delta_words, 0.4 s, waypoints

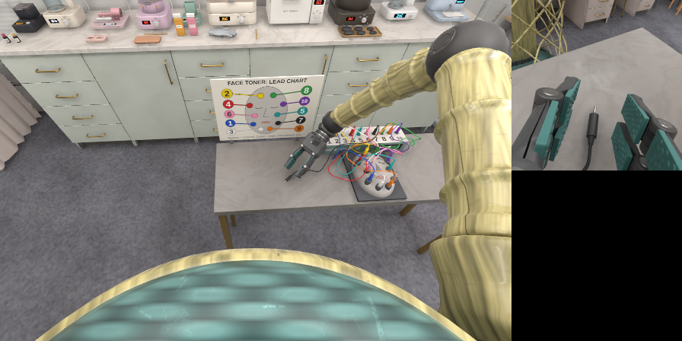R 151 752 569, -63 54 -56, -67 0 75, 44. Base. Camera 809, 0 80 60, 100 0 0

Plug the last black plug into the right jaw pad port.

R left 13 down 24 near 4 ccw 2 close 18 B500500500
